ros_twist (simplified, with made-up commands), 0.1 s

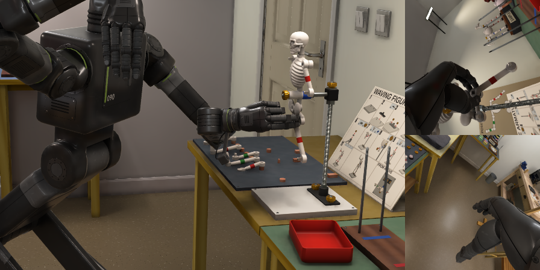R 407 -458 428, 0 0 -100, 50 -86 0, 96, tips 15 -12 123, 21 106 124, 4 106 125, -13 107 122, -28 104 102. L 555 100 230, 78 62 2, -59 76 -28, 13, tips 15 -32 124, 23 -60 125, 6 -61 125, -10 -43 56, -22 -42 51. Base. Camera 1025 -1501 617, -40 88 -25, 91 42 3

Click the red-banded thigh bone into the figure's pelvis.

right_twist: {linear: {x: 0.000, y: 0.000, z: 0.000}, angular: {x: 0.00, y: 0.00, z: 0.00}}
right_gripper: {position: 0.096}
right_thumb: {thumb_x: 0.000, thumb_y: 0.000, thumb_z: 0.000}
right_index: {index_x: 0.000, index_y: 0.000, index_z: 0.000}
right_middle: {middle_x: 0.000, middle_y: 0.000, middle_z: 0.000}
right_ring: {ring_x: 0.000, ring_y: 0.000, ring_z: 0.000}
right_little: {little_x: 0.000, little_y: 0.000, little_z: 0.000}
left_twist: {linear: {x: 0.027, y: 0.019, z: 0.000}, angular: {x: -0.04, y: 0.00, z: 0.04}}
left_gripper: {position: 0.000}
left_thumb: {thumb_x: 0.000, thumb_y: 0.000, thumb_z: 0.000}
left_index: {index_x: 0.000, index_y: 0.000, index_z: 0.000}
left_middle: {middle_x: 0.000, middle_y: 0.000, middle_z: 0.000}
left_ring: {ring_x: 0.000, ring_y: 0.000, ring_z: 0.000}
left_little: {little_x: 0.000, little_y: 0.000, little_z: 0.000}
cmd_vel: {linear: {x: 0.000, y: 0.000}, angular: {z: 0.00}}
